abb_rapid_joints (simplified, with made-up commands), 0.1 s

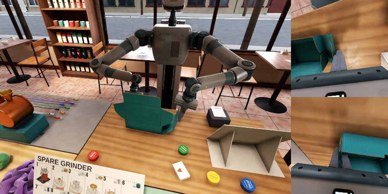R joints 59 48 -88 128 -153 84 -93, 564 -217 37, 54 -3 -84, 7 100 0, 9. L joints 78 34 -90 99 84 -76 61, 604 118 85, -1 -17 -98, 6 98 -17, 0. Torso joints 677. Base. Camera 1375 62 756, -81 -17 -56, -20 98 -1
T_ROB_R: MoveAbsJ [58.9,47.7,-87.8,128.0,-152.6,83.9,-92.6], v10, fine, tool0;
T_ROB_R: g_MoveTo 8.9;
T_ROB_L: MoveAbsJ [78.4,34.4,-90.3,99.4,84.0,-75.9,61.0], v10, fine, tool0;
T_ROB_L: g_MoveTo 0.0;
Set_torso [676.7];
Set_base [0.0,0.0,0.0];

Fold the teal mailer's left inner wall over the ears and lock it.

T_ROB_R: MoveAbsJ [58.6,47.7,-88.0,127.7,-152.9,83.5,-92.6], v30, fine, tool0;
T_ROB_R: g_MoveTo 4.3;
T_ROB_L: MoveAbsJ [80.7,30.4,-89.0,99.6,85.4,-78.4,65.0], v300, fine, tool0;
